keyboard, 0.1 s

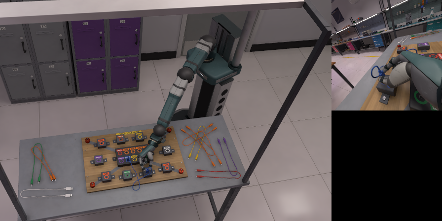R 70 1784 1030, 22 54 -82, -96 -1 -26, 4, tips 18 34 124, 21 60 125, 7 45 62. Base. Camera 1846, 8 77 63, 100 -10 0

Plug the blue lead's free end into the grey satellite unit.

> k2 e1 x4
